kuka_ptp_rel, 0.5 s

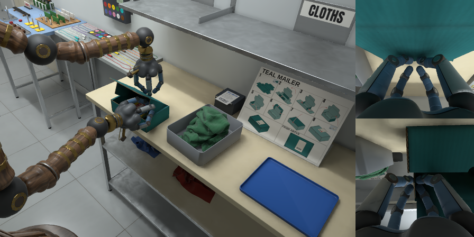R joints -35 -11 16 95 -70 -21 32, 717 -157 978, 98 -3 -19, 16 69 70, 17, tips 0 -18 178, 17 1 178, 1 18 178, -18 -1 178. L joints -30 49 20 45 -17 -87 -30, 825 -59 985, 9 0 -100, -68 73 -6, 20, tips 0 20 179, 20 1 179, 0 -20 179, -19 0 179. Torso joints 583. Base. Camera -28 -890 1733, 63 48 -61, 63 -78 4

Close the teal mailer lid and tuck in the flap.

R: PTP_REL {A1 -7.02, A2 -6.78, A3 2.25, A4 11.72, A5 24.02, A6 -10.89, A7 -20.79}
R: GRIP(19.1)
R: SET_index({index_x 1.3, index_y -0.5, index_z 0.4})
L: PTP_REL {A1 0.10, A2 0.15, A3 -0.01, A4 -0.38, A5 -0.01, A6 0.18, A7 0.01}
L: GRIP(25.9)
L: SET_index({index_x 0.1, index_y -1.3, index_z -0.3})
